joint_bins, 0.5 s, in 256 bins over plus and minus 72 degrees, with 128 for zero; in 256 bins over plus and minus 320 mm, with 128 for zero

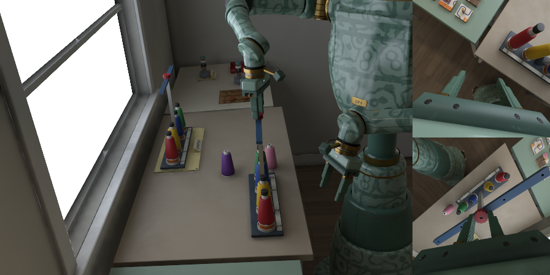R joints 103 30 -111 96 124 -88 153, 464 -135 342, 1 1 -100, 90 44 1, 28. L joints 59 38 -88 104 67 -79 -104, 447 140 175, 32 -11 -94, -33 -94 -1, 70. Torso joints 517. Base. Camera 1329 859 936, -50 -74 -45, -80 60 -11

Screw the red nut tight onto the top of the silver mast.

128 128 128 127 129 127 129 101 128 128 128 128 128 128 128 162 128 128 128 128
